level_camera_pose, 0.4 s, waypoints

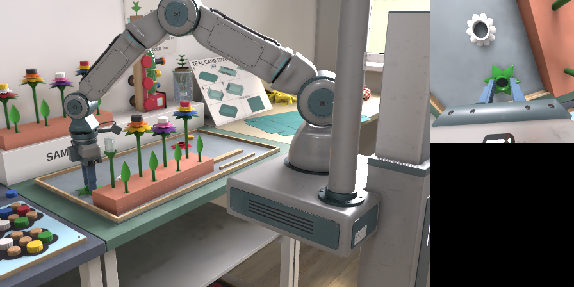R -348 462 1118, 1 100 0, 53 -1 -85, 33. Base. Camera 1267, 0 30 95, 100 1 0
R413615529501600500553499415033 B500500500

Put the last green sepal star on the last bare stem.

R413614529501600500552499415030
